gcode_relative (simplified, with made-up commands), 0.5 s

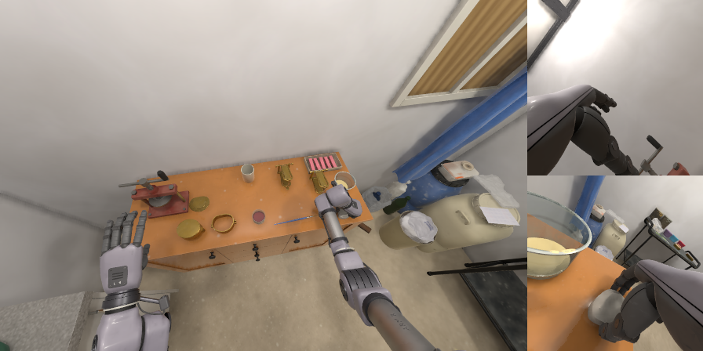R 468 -464 23, 0 0 -100, -22 -98 0, 57, tips 15 11 125, 24 82 126, 5 84 125, -12 42 56, -28 40 52. L 405 291 365, 86 16 -49, -51 20 -84, 96, tips 15 12 123, 26 -105 124, 5 -106 125, -16 -106 122, -40 -102 103. Base. Head -10 58. Camera 228 -12 852, 52 -9 -85, -17 -99 0

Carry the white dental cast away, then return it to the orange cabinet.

T1 G91 G1 X0.0 Y0.3 Z52.5 A0.0 B0.0 C0.0 S41.8
